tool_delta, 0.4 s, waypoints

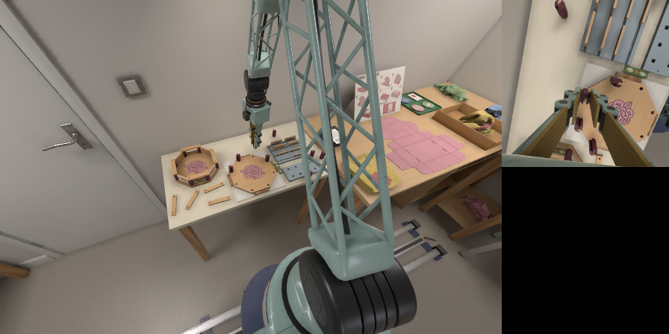R 24 689 733, 1 100 2, 49 1 -87, 21. Camera 807, 0 78 63, 100 0 0

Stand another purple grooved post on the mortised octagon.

R481508542498498517479
